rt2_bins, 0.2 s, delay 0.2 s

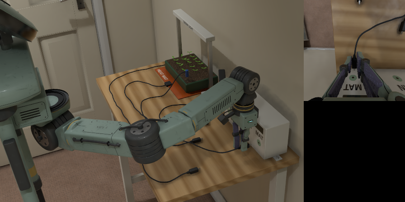R 790 -191 884, -1 1 -100, -2 100 1, 13. Camera 208 -1187 1811, 24 81 -54, 94 -34 -9

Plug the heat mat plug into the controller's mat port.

0 129 128 128 128 128 127 255
